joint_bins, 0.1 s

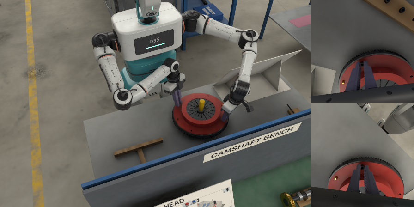R joints 70 3 -92 117 -120 95 -98, 280 70 68, 16 9 -98, -50 86 0, 12. L joints 82 46 -93 86 -86 85 65, 472 250 69, -16 -7 -98, 42 -91 0, 11. Torso joints 360. Base. Camera 1175 -345 1203, -63 20 -75, 35 93 -5

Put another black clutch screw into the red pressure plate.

130 125 129 120 137 130 169 0 132 130 123 137 122 124 97 0 128 128 128 128
